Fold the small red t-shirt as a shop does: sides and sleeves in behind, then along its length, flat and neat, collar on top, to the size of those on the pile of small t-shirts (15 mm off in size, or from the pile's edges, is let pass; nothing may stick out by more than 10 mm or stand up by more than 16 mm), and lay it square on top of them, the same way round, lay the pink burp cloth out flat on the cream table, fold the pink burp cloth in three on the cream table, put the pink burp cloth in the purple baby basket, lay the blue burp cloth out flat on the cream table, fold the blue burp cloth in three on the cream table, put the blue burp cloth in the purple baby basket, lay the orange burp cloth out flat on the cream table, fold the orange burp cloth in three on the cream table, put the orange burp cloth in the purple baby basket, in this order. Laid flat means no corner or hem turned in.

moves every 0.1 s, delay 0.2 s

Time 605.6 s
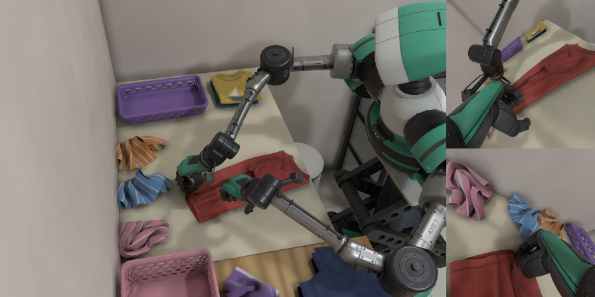C544 R477748461500600500403500523000t516544621i520558625m504558624r488556622l472558609e541682531 L515729434496600508545509411035t515478624i521428625m504428625r488428622l472426609e595697364

Rr500499500
Rt501512495i499489496r500499500l500499500
R500501500m500495498r500498500l500498500
Ri499488496
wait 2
R500497501500496500500t502513495
R500492502500492500500
R499490503500489500500m501495498r500499500l500499500
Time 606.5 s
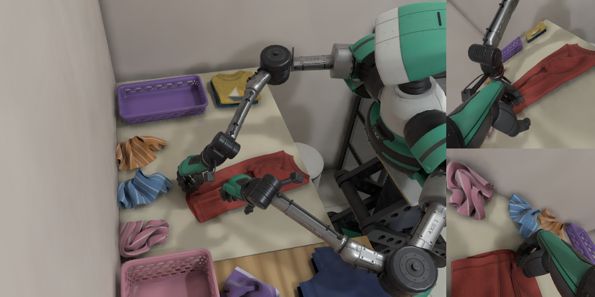C544 R478748461500600500403500523000t516544621i521558625m504557624r488553622l472555609e541682531 L515729434496600508545509411035t515478624i521428625m504428625r488428622l472426609e595697364

R499490502499488500500i500487495m501495498
R499493502499488502500t502514494e502494516
R500495502499487503500m500494498e502494516
R500497503499486503500r500499500
R500496504498486504500
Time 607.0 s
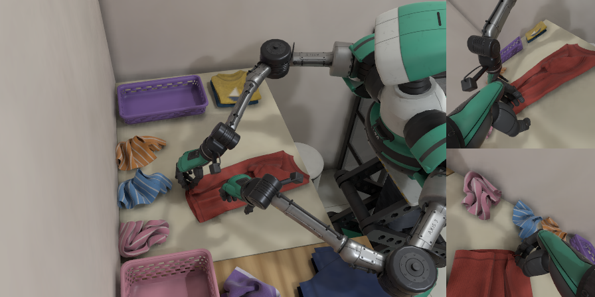C544 R478744462499600500400499504000t516545622i522557625m504556624r488552622l472554609e541680538 L515729434496600508545509411035t515478624i521428625m504428625r488428622l472426609e595697364

R500497503498485504500l500499500
R501497503498484504500
R501497503498484505500
R500497504497484505500
R500498504497484504500e505498517
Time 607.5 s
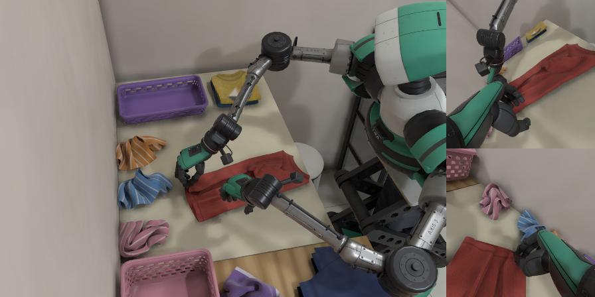C544 R478743464493600496403492477000t516545621i522556625m504555624r488551622l472553609e543679547 L515729434496600508545509411035t515478624i521428625m504428625r488428622l472426609e595697364

R501498503498484504500
R501498503498485505500
R502498502498485504500
R502499502498486504500
R501499503498487504500i498488496
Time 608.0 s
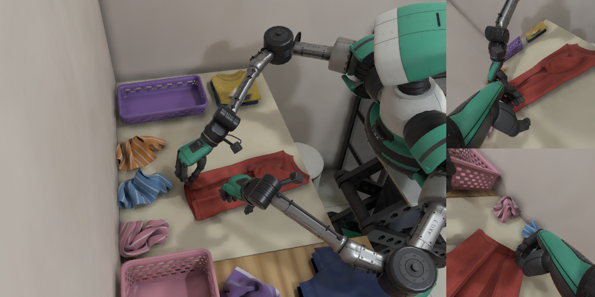C544 R478742465487599489415483450000t516545621i522556625m504555624r488551622l472553609e545679556 L515729434496600508545509411035t515478624i521428625m504428625r488428622l472426609e595697364

R501500502499488503500
R501500502499489503500
R502499501498489503500t501514494
R502500501498490502500m501495498r500499500e502495503
R501500501499494501500i499488495
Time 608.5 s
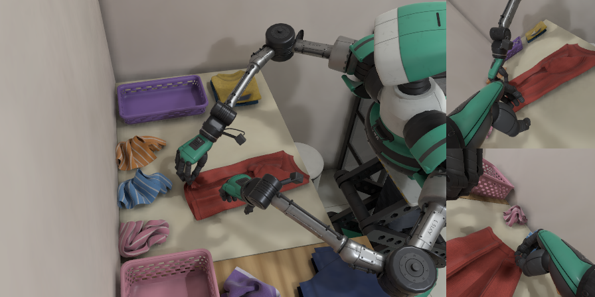C544 R478741466484597483430477432000t516545622i521556625m504555624r488551622l472553609e547679560 L515729434496600508545509411035t515478624i521428625m504428625r488428622l472426609e595697364

Rl501499500
hold
hold
hold
R500499500499500501500 L500499500500495500500
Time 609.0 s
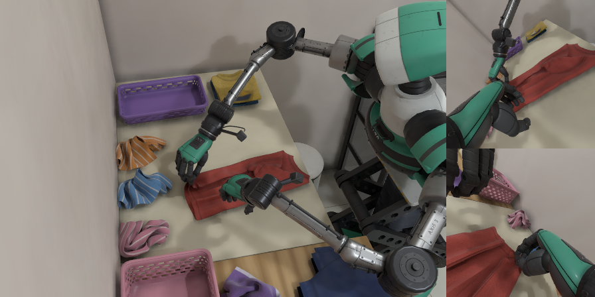C544 R479741466483597480437474426000t517545622i522556625m504555625r488550622l473552609e548678561 L515729434496600508545509411035t515478624i521428625m504428625r488428622l472426609e595697364

R500499500498499502500 L499499500500491499500
R501500501498499502500 L499499500500489499500
R501500501498499502500 L498500500500488499500
R500500501497500502500 L498500500500488499500
R500500501497500503500 L498500500499488500500
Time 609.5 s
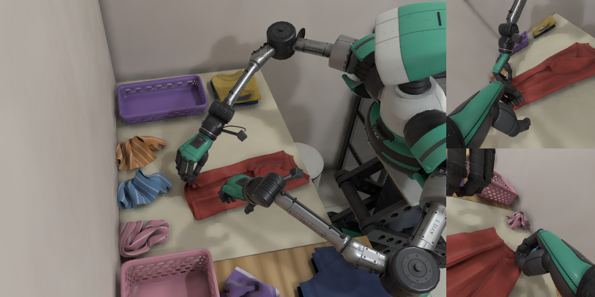C544 R479741466481596478439471427000t517545622i522556625m504555625r488550622l473552609e548679562 L514729434496600507556508418035t515478624i521428625m504428625r488428622l472426609e596696363

R500500501497499503500 L497500499499487500500
R500499501496499503500 L497500500500486499500
R500500501496499503500 L496500500500486499500
R500501501496500503500 L496500500499486499500t500499500r500501500l500501500
R500500501497500503500 L495500499499485499500i500501500m500501500
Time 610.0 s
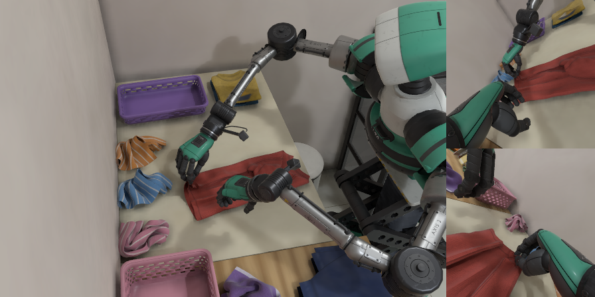C544 R479741466477593471441463428000t517545622i522556625m504555625r488550622l473552609e549681564 L513730433496600506575506434035t515478624i521428625m504428625r488428622l472426609e597696362

R500500501497499503500 L495500499500484499500
R500499501497499503500 L495500499500483499500
R500500501497500503500 L494501499499483499500
R500500501497500502500 L493501499499483499500
R500500501498500502500 L493501499499482499500e491497506
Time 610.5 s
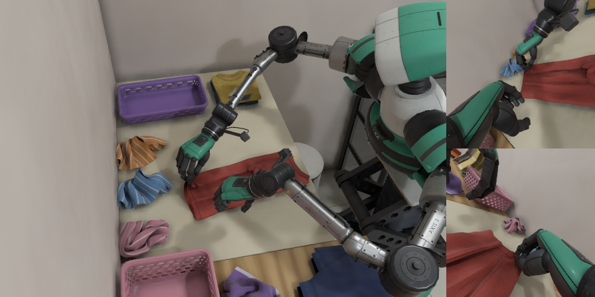C544 R478741466473590466444456430000t517545622i522556625m504555625r488550622l473552609e551685567 L510730432497600504591504458033t515477624i521429625m504429625r488429621l472427609e595695363

L492501499499482499500
L492501499499482499500t500499500
L492501499499481499500
L491501499499481499500
L491501499499481499500
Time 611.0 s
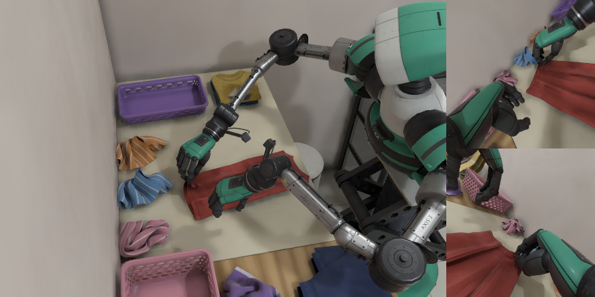C544 R478741466471588464445453431000t517545622i522556625m504555625r488550622l473552609e552688568 L506731432498600502599502490033t515477624i521429625m504429625r488429621l472427609e590695367

L491502498499481499500
L491502498499482500500m500501500
L490502499499482500500
L489502501500482499500e485497517
L487503503500483499500
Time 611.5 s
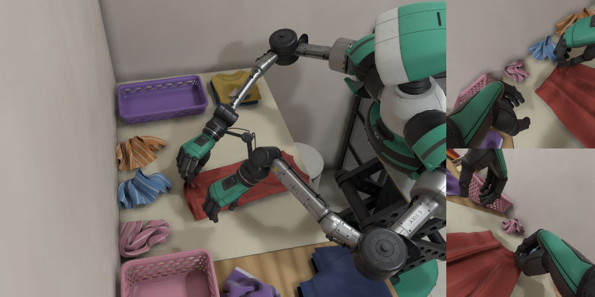C544 R478741466471588464445453431000t517545622i522556625m504555625r488550622l473552609e552688568 L501732431499600500597501525032t515476624i521429625m504429625r488429621l472427609e584696374

L485503504499484500500
L483504506499484501500
L483505507500484501500
L484507508500485500500
L486507508500486500500
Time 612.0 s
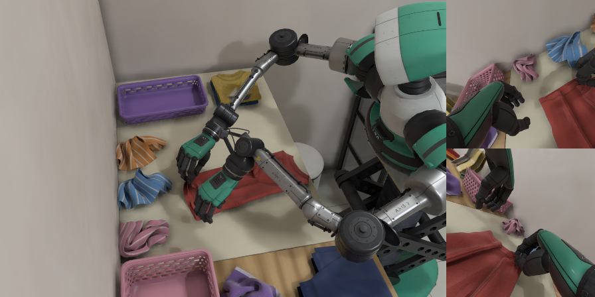C544 R478741466471588464445453431000t517545622i522556625m504555625r488550622l473552609e552688568 L493734433500600500585500553032t515476624i521429625m504430625r488429621l472427609e575695385

L487508507500486500500
L489508505500487501500
L492509504500488501500
L495510503499489500500
L497512502499490500500
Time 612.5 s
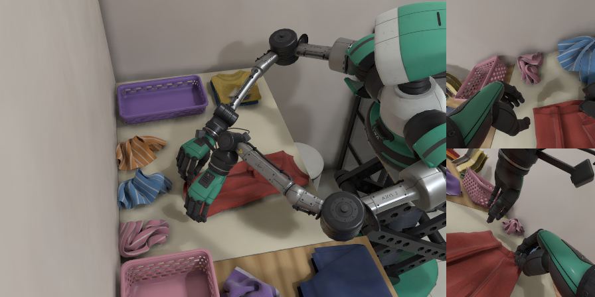C544 R478741466471588464445453431000t517545622i522556625m504555625r488550622l473552609e552688568 L486738436500600500568500573032t515476624i521429625m504430625r488429621l472427609e569696398

L499519501500494501500
L500524500
L500517500500500500500
L500506500
hold
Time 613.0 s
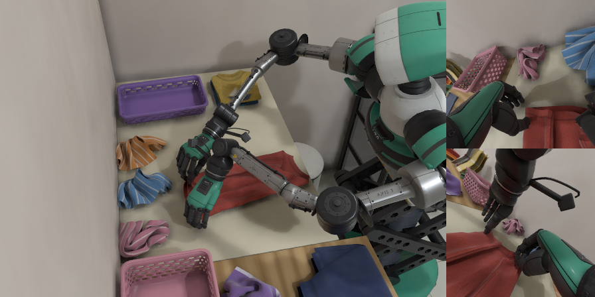C544 R478741466471588464445453431000t517545622i522556625m504555625r488550622l473552609e552688568 L485748437500600500559500581032t515476624i521429625m504430625r488429621l472427609e568699405

hold
Lt499500500
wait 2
R501500500
hold
Lt500501500
hold
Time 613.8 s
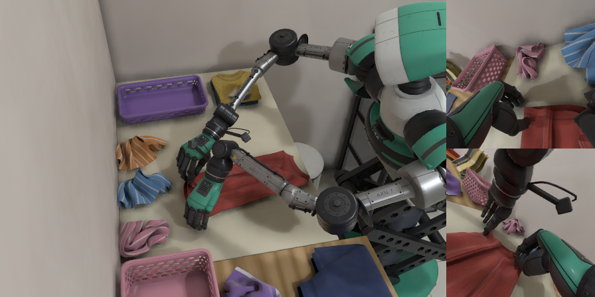C544 R478741466471588464445453431000t517545622i522556625m504555625r488550622l473552609e552688568 L485748437500600500559500581032t515476624i521429625m504430625r488429621l472427609e568700405

hold
Le499497499
L500501500
hold
hold
Lt500499500
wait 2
L501501500
hold
L500501500
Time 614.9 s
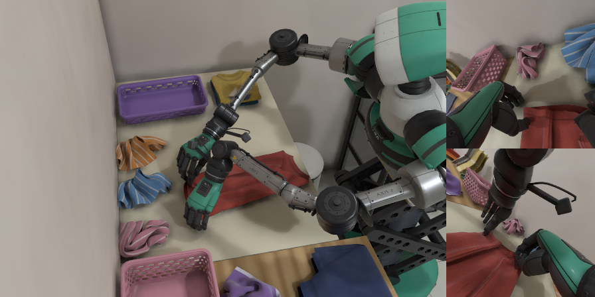C544 R478741466471588464445453431000t517545622i522556625m504555625r488550622l473552609e552688568 L485748437500600500559500581032t515477624i521429625m504430625r488429621l472427609e568699405

L500501500
hold
hold
L500502500
Lt501500500
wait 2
L501502500499500501500i500501500r500501500l500501500
Lt500498500i500503500m500502500r500503500l500503500
L501502501t500497500i500502500m500501500r500506500l500506500
L501502501499500500500t501491498i500504499m500502499
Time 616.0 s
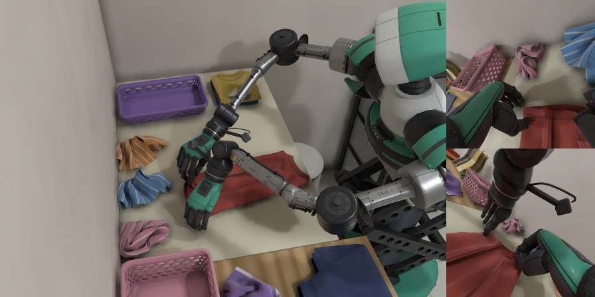C544 R479741466471588464445453431000t517545622i522556625m504555625r488550622l473552609e552688568 L485749437500600500559500581032t515476624i521429625m504430625r488429621l472427609e568699405

L501502502t500497500i500503500m500503500r500502500l501502500
L501502502t501496500i500503500m500501500r500503500l501503500
L502502501t500502501i500500501r500501500l500501500
L502502501t500499501i500504500m500504500r500503500l500503500
L502502502t500499501
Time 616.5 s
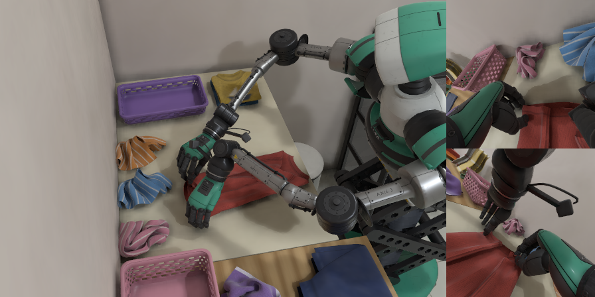C544 R479741466471588464445453431000t517545622i522556625m504555625r488550622l473552609e552688568 L485749438500600499559501581022t515470623i521434625m504433625r488435621l473433609e568700406

Lt500499501i500505500r500503500l500503500
L502502502i500501500m500500501r500504500l500504500
L502502502t501492497i499506498m500502499r500505500l500505500
L501502502t502484494i499510496m500506498r500504500l500504500
L501502502t502481493i499511496m500507498
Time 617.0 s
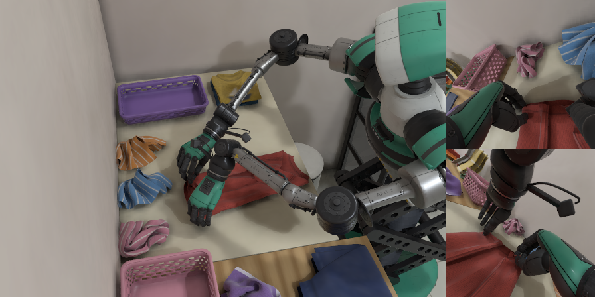C544 R479741466471588464445453431000t517545622i522556625m504555625r488550622l473552609e552688568 L486749438499600499559501581014t515466624i521439626m504437625r488439622l472437609e568700405

L501501501t501486495
L502500501r500501500l500501500
L502500501t502488495i500510497m500501499r500502500l500502500
L502500502t502488495m500501500
Lt502488495i500511497m500501500r500502500l500502500
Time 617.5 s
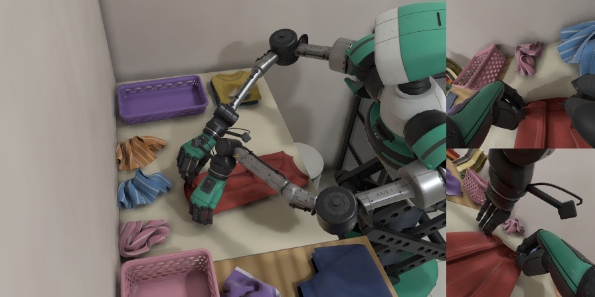C544 R479741466471588464445453431000t517545622i522556625m504555625r488550622l473552609e552688568 L487749439499600499559501581000t515457621i520442624m504443623r488443622l472441609e568700406

L501500502m500501500
L501500502t503488495i499512496m500502500r500502500l500502500
hold
Li499512496
Lt503488495m500502499r500501500
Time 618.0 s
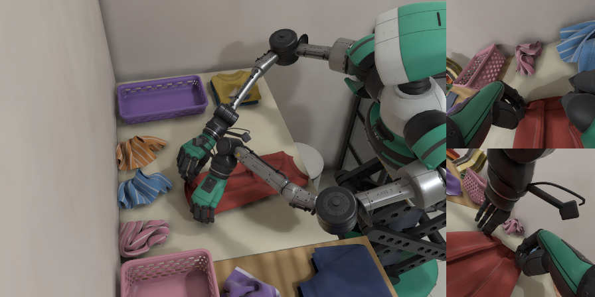C544 R478741466471588464445453431000t517545622i522556625m504555625r488550622l473552609e552688568 L487749440499600499559502581000t514455621i521442625m504445623r488446622l472444609e568700406

Li500513495l500501500
Lt503487495
Lr500501500
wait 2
L501493498501504500500m500502500l500501500
L501486496501508500500i498513495
L501486496500511500500
L502490497499513501500t503487494i498514495r500501500
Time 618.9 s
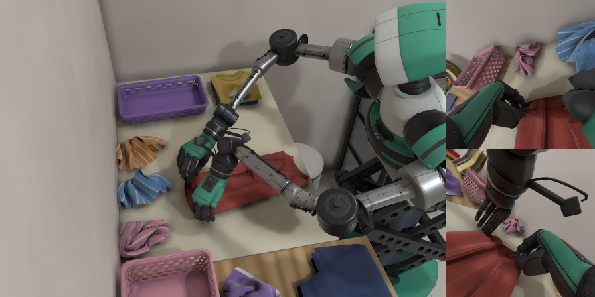C544 R478742466471588464445453431000t517545622i522556625m504555625r488550622l473552609e552688568 L487747440499600499562501578000t515454621i522443625m504447623r488448622l472446609e568700405

L502492497498515502500
L502493497498515503500e506496479
L502495498498515503500e506496481
L502497499499514502500e507498484
L501498499499512502500
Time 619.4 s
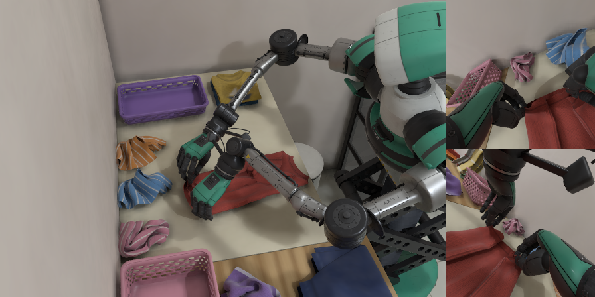C544 R478742466471588464445453431000t517545622i522556625m504555625r488550622l473552609e552688568 L488742438496600497580505560000t514454621i522443625m504447623r488449622l472447609e571698395

L501499500499510502500
L501500500499506501500
hold
hold
R501494500500498500500 L501496500500504502500
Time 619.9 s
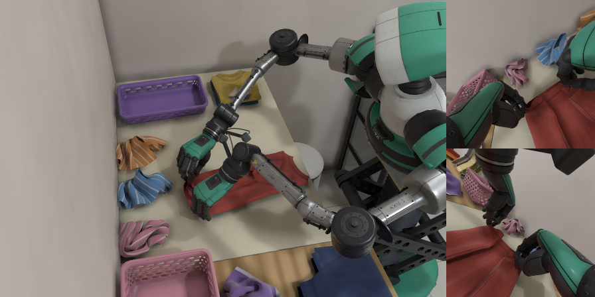C544 R478741466471588464445453431000t517545622i522556625m504555625r488550622l473552609e552688568 L488742438492600496589509545000t514454621i522443625m504447623r488449622l472447609e574698389

R502489502500496500500 L502493501500508503500
R504487502499495500500 L503492502499510503500
R504487503499495500500 L503491503499511504500
R504487503500495500500 L504491503499512504500
R504485504500495500500e498451486 L505490503499512504500
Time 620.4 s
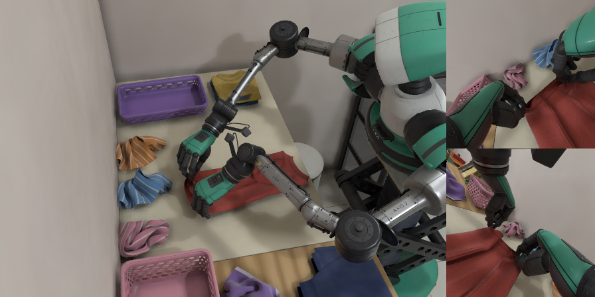C544 R479738467473588461449453428000t517545622i522556625m504555625r488550622l473552609e552681568 L489739439488599496593513534000t514454621i522443625m504447623r488449622l472447609e575698386

R506485504500495500500e501460488 L507489503500513505500
R508487505501495499500 L508488504500515505500
R508486505501499499500 L509487504499515505500e511494483
R509486505502502499500 L509487504499514506500e511493484
R511488506503504498500 L510487505500511505500
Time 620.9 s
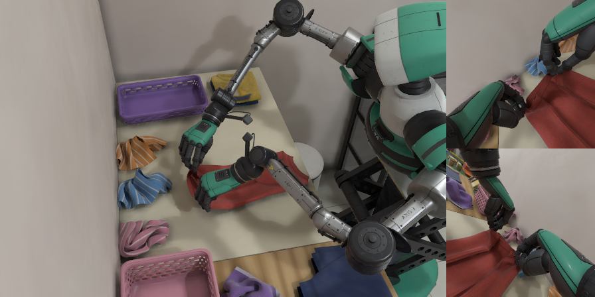C544 R482730470476588460455453424000t517545622i522556625m504555625r488550622l473552609e551659563 L492734441479598499597521510000t514454621i522444625m504447623r488449622l472447609e580697378

R512486505503504498500 L512487506500507504500
R513488505502504498500 L514486506500504504500
R513489505502503499500 L515487506500502504500
R513490505502503499500 L516488506500502504500
R513490504502503498500 L517488506501502503500
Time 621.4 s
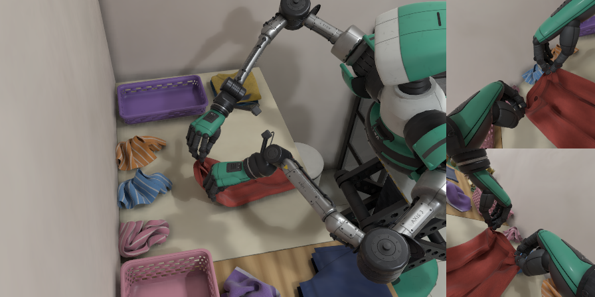C544 R488724474476591465448458426000t517545622i522556625m504555625r488550622l473552609e557656570 L497726444470595501595530495000t514454621i522444625m504447623r488449622l472447609e585694372

R514493503502503498500e508507513 L516489506501502503500
R513494503502503499500e507512513 L516490506500502503500
R512494504502503499500 L516491506500502502500
R511495504501502499500 L514491505500501502500
R507496502500501499500 L508494502
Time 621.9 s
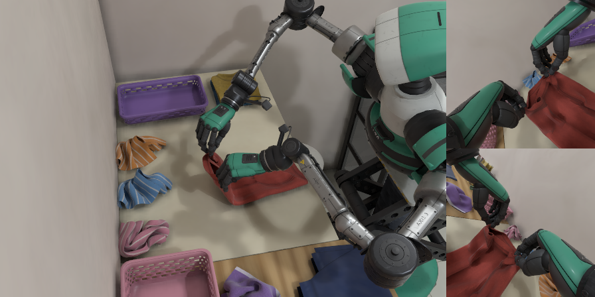C544 R494720476476592470443461427000t517545622i522556625m504555625r488550622l473552609e561660577 L506721447464593503593536492000t514454621i522444625m504447623r488449622l472447609e588694369

L503498501
hold
L500500500
hold
hold
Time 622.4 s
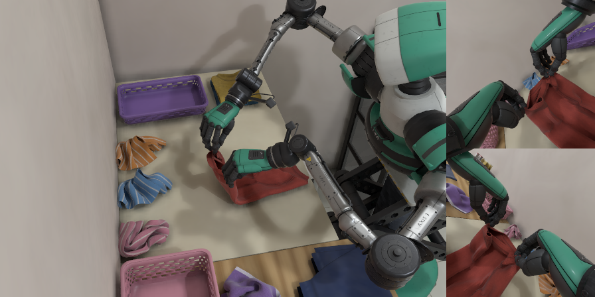C544 R497719477477593471441462428000t517545622i522556625m504555625r488550622l473552609e563661579 L508719448463593503592537492000t514454621i522444625m504447623r488449622l472447609e588694368

hold
R502500502 L502499502
R504500505500501501500e504509507 L504499503500500501500
R505499507499501501500e507512511 L506500505500500502500
R505499508499500501500e508511511 L507500505500500502500
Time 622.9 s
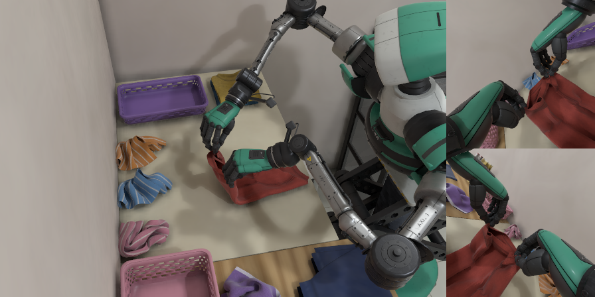C544 R497719477476593471442462428000t517545622i522556625m504555625r488550622l473552609e563661580 L509719449463593503592537492000t514454621i522444625m504447623r488449622l472447609e588694369

R505500507499500501500e508508509 L506500505500500502500e500499499
R504501506499500501500 L505500503
R502499504 L503499502500500501500
hold
hold
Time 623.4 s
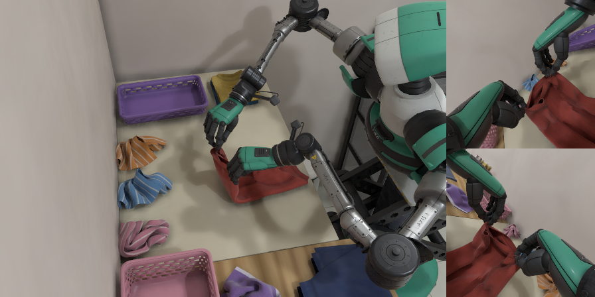C544 R499719480474592469442460429000t517545622i522556625m504555625r488550622l473552609e567666585 L512718451460591503591540492000t514454621i522444625m504447623r488449622l472447609e588694369

hold
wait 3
B495500500
B483500500
B468499500
R506496501 B455498500
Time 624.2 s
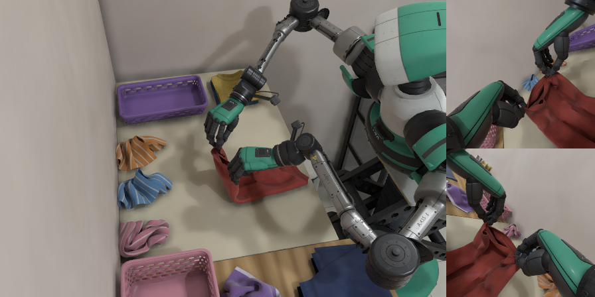C544 R500719481475592469442460429000t517545622i522556625m504555625r488550622l473552609e568666585 L512719451460592503591540492000t514454621i522444625m504447623r488449622l472447609e589694369

B447498501
B444499501
B447499500
B456499500
B469499500
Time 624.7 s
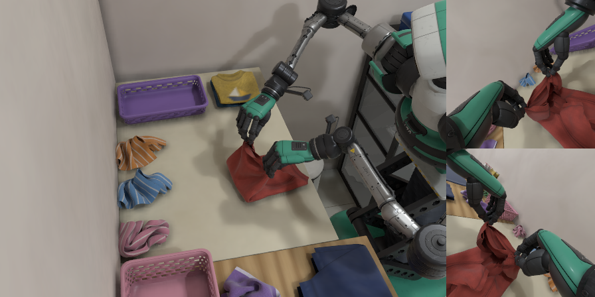C544 R526719487474591469442460429000t517545622i522556625m504555625r488550622l473552609e590666590 L539718457459591503591541492000t514454621i522444625m504447623r488449622l472447609e612694374

B484500500
hold
hold
hold
hold
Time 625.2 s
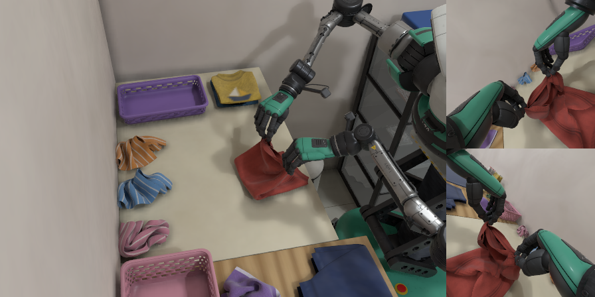C544 R537719489475592469442460429000t517545622i522556625m504555625r488550622l473552609e604666593 L549719459460591503591541492000t514454621i522444625m504447623r488449622l472447609e625694377

hold
hold
hold
hold
hold
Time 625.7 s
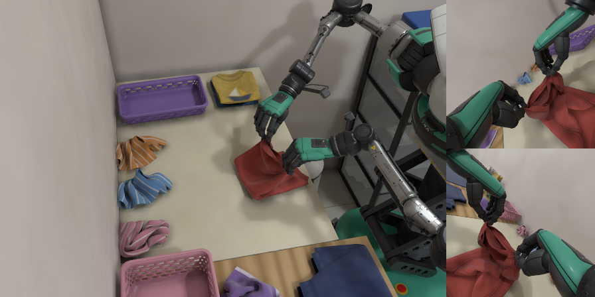C544 R537719489475592469442460429000t517545622i522556625m504555625r488550622l473552609e604666593 L549719459460591503591541492000t514454621i522444625m504447623r488449622l472447609e625694377

L501499500
R501500502499500501500 L501500502500500501500
R503503508498500502500 L503503507500500503500
R506505514496500503500 L506505512501500505500
R507507517495500504500 L508506515501500506500
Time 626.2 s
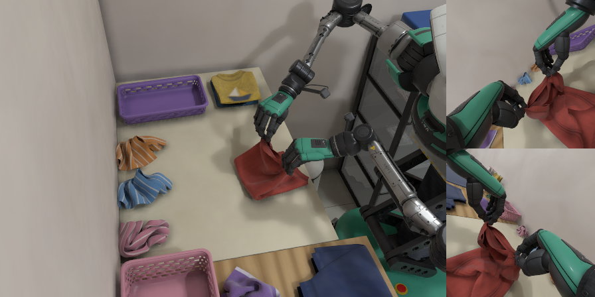C544 R537719489474591468443459429000t517545622i522556625m504555625r488550622l473552609e604666594 L549719460459591503591541492000t514454621i522444625m504447623r488449622l472447609e625694377

R508508516495500504500 L510508516501500507500
R508510516495501505500 L510510514500500507500
R509511514494501506500 L510511513501501507500
R510512512494500506500 L511511511501500508500
R510512509494500505500 L511512509501500508500
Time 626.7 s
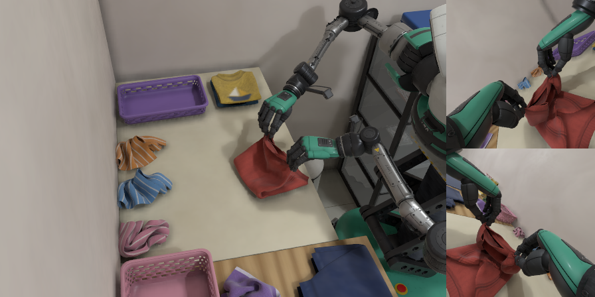C544 R540723497467585460446448434000t517545622i522556625m504555625r488550622l473552609e613675601 L553723467448585504585552492000t514454621i522444625m504447623r488449622l472447609e624700381

R509510506495500505500 L510511507501500507500
R508509504495500505500 L508509505501500506500e502507501
R507508503495500504500 L507508503500500506500
R507508502495500504500 L507508502500500506500
R507508501495500505500 L507509503501500506500
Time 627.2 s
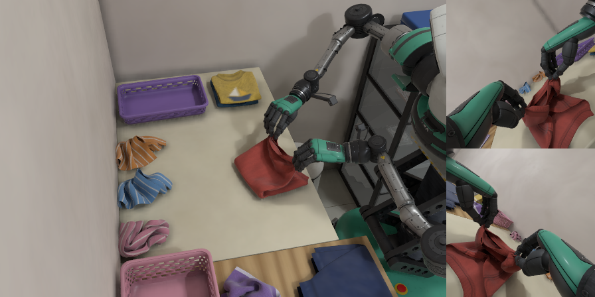C544 R545728500460577451451437440000t517545622i522556625m504555625r488550622l473552609e622684606 L557728471438578506578563493000t514454621i522444625m504447623r488449622l472447609e625706383

R508510501495499505500 L507510502501500507500
R508511502495499504500 L508511502501500507500
R509512502495499504500 L509512502501500507500
R508509500496499504500 L507510502500500505500
L503505501500500503500
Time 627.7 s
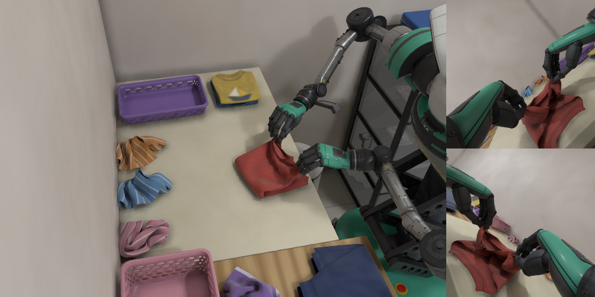C544 R548733502454570445456428446000t517545622i522556625m504555625r488550622l473552609e626688607 L561733473428570506569572494000t514454621i522444625m504447623r488449622l472447609e628711383

R501501500499500500500
hold
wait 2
R501501500 L501501499
R502503500499499501500 L502504499500501501500
R502504501 L504505498
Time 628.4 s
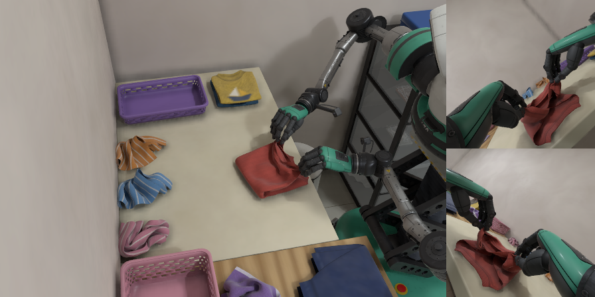C544 R550735502453567442458426448000t517545622i522556625m504555625r488550622l473552609e626689607 L562735473426567507566574494000t514454621i522444625m504447623r488449622l472447609e629714384

R501505501499499501500 L504506498500501501500
R502506501499499501500 L504506498500502502500e503499496
R502506501498498501500 L504507498501502502500e503499496
R502506502498498501500 L504507497501501502500
R503507502499498501500 L504507497500501502500
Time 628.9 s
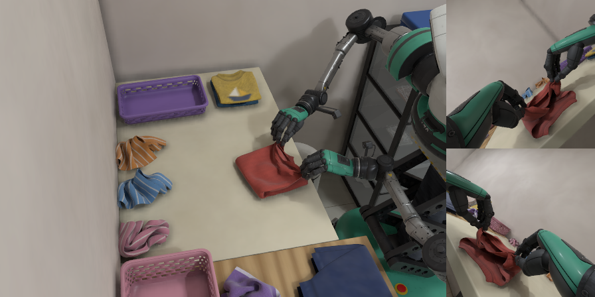C544 R551737502453565441460424449000t517545622i522556625m504555625r488550622l473552609e626690607 L564738472425565508565576492000t514454621i522444625m504447623r488449622l472447609e631714382

R503506501499499502500 L504506498500501502500
R502506501499499501500 L503506498500501501500
R502505501499499501500 L503505498500501501500
R502504500499499501500 L502504498500501501500
R501502500 L502503499500501501500
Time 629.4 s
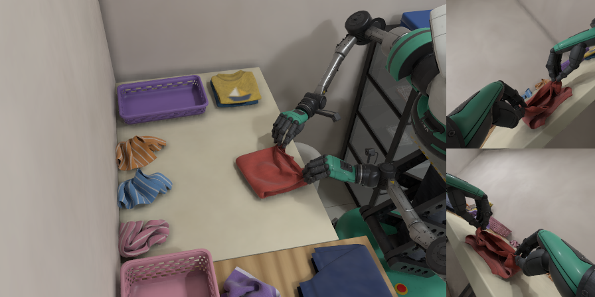C544 R552741503453563438463422450000t517545622i522556625m504555625r488550622l473552609e626691606 L566741471423563510562578492000t514454621i522444625m504447623r488449622l472447609e633715381

L501501500
hold
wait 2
R500501500 L500501500
R499501500501500499500 L500502499
R499502500502500498500 L500503499
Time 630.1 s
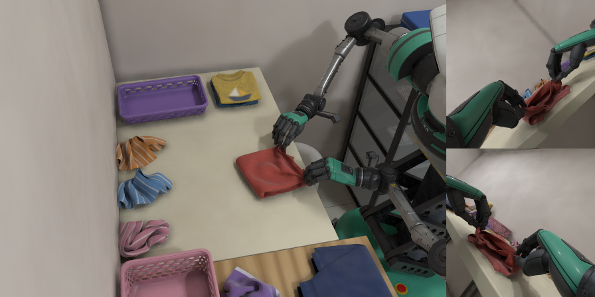C544 R552742503453562437464421450000t517545622i522556625m504555625r488550622l473552609e626692606 L566742471422562511561579491000t514454621i522444625m504447623r488449622l472447609e634715380

R499501501502500498500 L500502499
Rt500509496i498491496m500496498r500502500l499502500 Lt503492497i499510497m500501500r500499500l500499500
Rt499498501i499498499m500501500r500506500l500506500 Lt502503501i499503499m500497501r500495500l500495500
R501499500t499490502i499503500m500504500r500507500l499508500 L501499500t501510503i499498500m500495502r500493500
Rt499489502r500507500l500506500 Lt502511503r500494500l500494500
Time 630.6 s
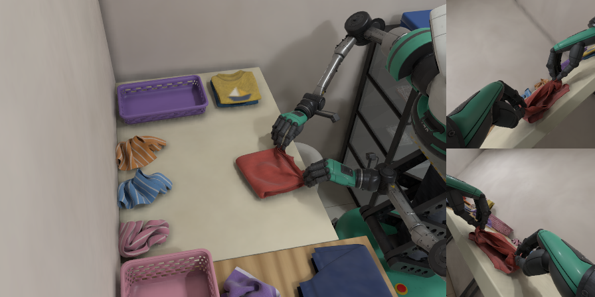C544 R552743503455564438462423448000t516545622i522556625m504555625r488551622l472553609e625691606 L566744470422562511561579491000t514454621i522444626m504447624r488448622l472446609e634715380

R500499500t499490502i500503500m500503500l500504500 Lt502510503i500497500
R500499500i500503500m500503500r500504500l500504500 Lt501505501i500497500m500497500r500497500l501496500
Ri500503500m500503500r500503500l500504500 L500499500t500503500i500497500r500497500l501497500
R501499500t500499500 Lt500501500
Ll500499500
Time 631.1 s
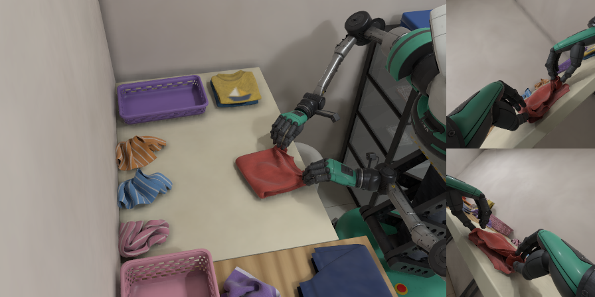C544 R552742503455564438462423448012t515533625i521560625m504560625r488560622l472562609e626691606 L566743470422562511561579491011t515467625i521441625m504441625r488441621l472438609e634715380

Rt500498500i500502501m500502501r500503500l500502500 Lt500502500i500498500m500498500r500498500l500498500
R500499500 L501499500
Ri500501500r500502500
Rm500501500 L500499500
R501499501t500499500i500501500l500501500 L501499500m500499500r500499500l500499500
R504499505501500500500i500501500 L507498499
